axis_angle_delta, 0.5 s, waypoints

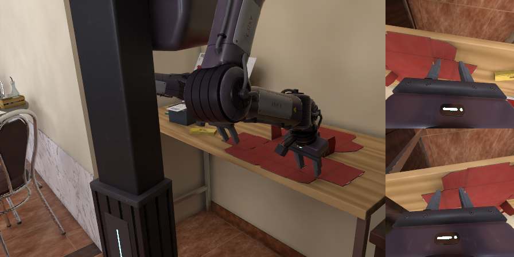R 313 -280 40, 41 -2 -91, 26 96 10, 44. L 402 32 39, 37 -19 -91, 26 96 -10, 44. Base. Camera -561 -536 481, 75 58 -33, 59 -80 -6

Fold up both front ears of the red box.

right position: 0.2 0.0 -2.3; rotation: -0.31 -0.93 0.18 0.1; gripper: 4.5
left position: 0.1 -0.1 -2.3; rotation: -0.37 -0.82 -0.45 0.1
base: 0.0 0.0 0.0
